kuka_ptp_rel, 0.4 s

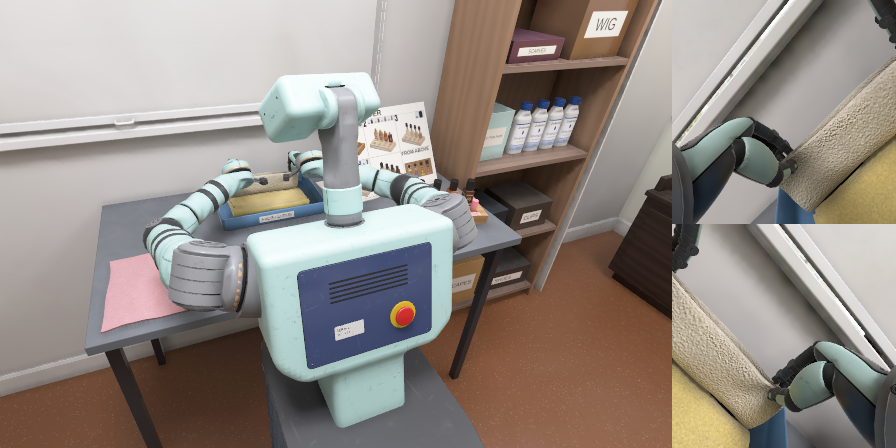R joints 81 37 -54 75 28 -64 85, 783 -106 86, 52 0 -85, 85 1 52, 3, tips 13 29 104, 18 44 106, 5 45 106. L joints 80 33 -50 74 25 -67 84, 780 89 85, 52 0 -85, -85 -1 -52, 3, tips 14 -35 102, 18 -51 105, 3 -50 106. Torso joints 120. Base. Camera -399 237 707, 76 -33 -56, -37 -93 4

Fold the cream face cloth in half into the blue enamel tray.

R: PTP_REL {A1 -3.48, A2 1.35, A3 1.10, A4 6.32, A5 4.52, A6 -5.91, A7 0.99}
R: GRIP(0.6)
L: PTP_REL {A1 -3.73, A2 0.98, A3 1.27, A4 6.63, A5 4.48, A6 -6.75, A7 0.47}
L: GRIP(0.0)
